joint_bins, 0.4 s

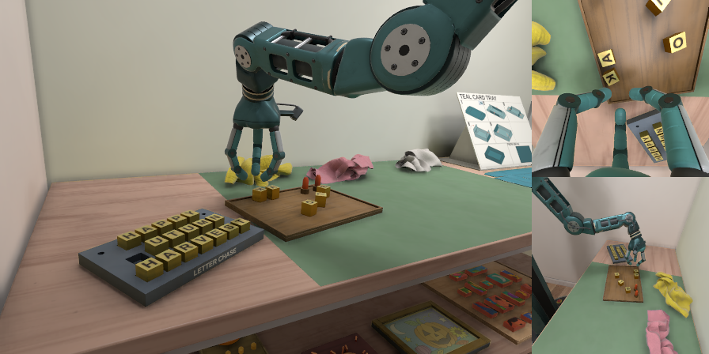R joints 0 26 76 -30 -75 -129, 567 -58 78, 0 0 -100, -64 77 0, 32, tips 0 -24 153, 21 12 152, -21 12 152. Torso joints 751. Camera 109 419 248, 64 -72 -26, -73 -68 6

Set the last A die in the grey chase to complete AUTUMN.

137 133 105 125 145 137 55 128 128 128 128 128 128 128 128 128 128
